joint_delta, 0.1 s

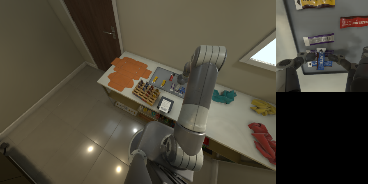R joints -11 52 -13 92 5 43 -11, 662 22 841, 2 0 -100, 99 -16 2, 35, tips 0 -31 158, 30 125 157, 0 28 160, -30 124 157. Torso joints 806. Base. Camera 0 184 1658, 45 21 -87, 41 -91 0

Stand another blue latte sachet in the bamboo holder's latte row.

R501504501499501497500500t500500500i500501500m500500500r500500500 B500500500
